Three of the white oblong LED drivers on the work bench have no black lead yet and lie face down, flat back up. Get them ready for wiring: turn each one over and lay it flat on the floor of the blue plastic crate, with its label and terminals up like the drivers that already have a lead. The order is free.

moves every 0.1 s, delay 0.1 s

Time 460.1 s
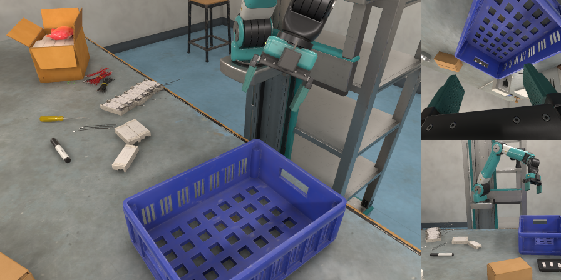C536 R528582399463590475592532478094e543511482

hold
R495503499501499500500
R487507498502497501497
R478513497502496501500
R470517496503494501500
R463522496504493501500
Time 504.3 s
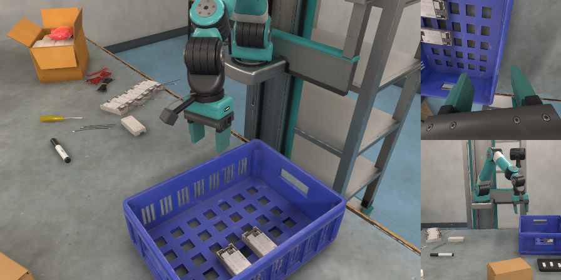C536 R497611404503600493426507567059e516520471

R485500522505518503500
R483500523505518503500
R482500523504518503500
R483500522504518504503
R483501523504518504500
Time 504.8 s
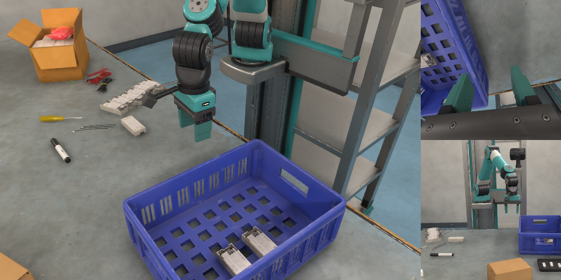C536 R488611416497600501452497588062e515517475

R483502524504519504500
R482503524504519504500
R482503524503518505500
R481505525503518505500
R482505525503518505500
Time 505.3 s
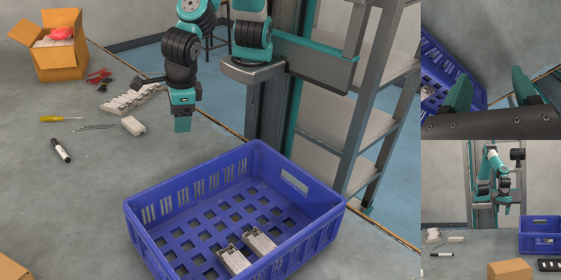C536 R479613429491599510485489598062e513516479

R480507526503518506500
R480508527502518506500
R479510528502518506500
R479511528502518507500
R479512529502518507500
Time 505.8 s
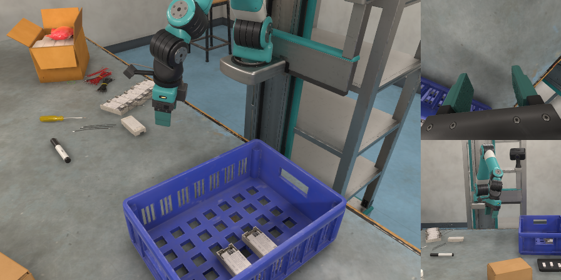C536 R468618444485597518520486597062e509516480

R478514531502518507500
R478516530501517508500
R477519531501517508500
R475521533501517508500
R474524534501517508503
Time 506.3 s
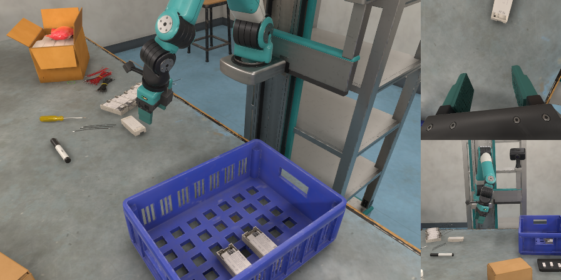C536 R455627461479594526553489584062e501520480

R474527536500517509500
R474529536500516509500
R477527532500513507500
R479525527500511506500
R484519520500508505500
